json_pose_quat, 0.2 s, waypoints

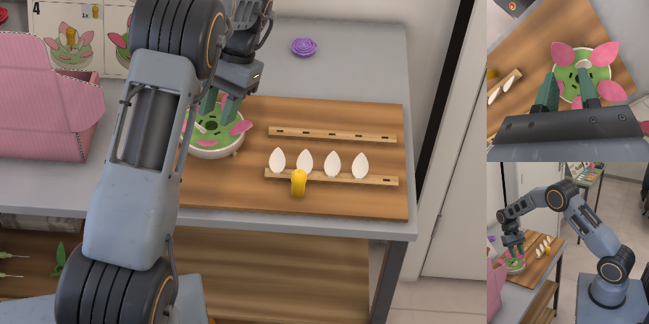R 484 -177 96, -30 30 -90, 65 76 3, 32. Camera -421 -69 1069, 63 -10 -77, -17 -99 0
{"arm": {"position": [0.484, -0.177, 0.096], "rotation": [0.199, -0.338, -0.915, -0.092], "gripper": 0.032}}

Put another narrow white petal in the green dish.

{"arm": {"position": [0.463, -0.235, 0.109], "rotation": [0.182, -0.008, -0.976, -0.119], "gripper": 0.018}}
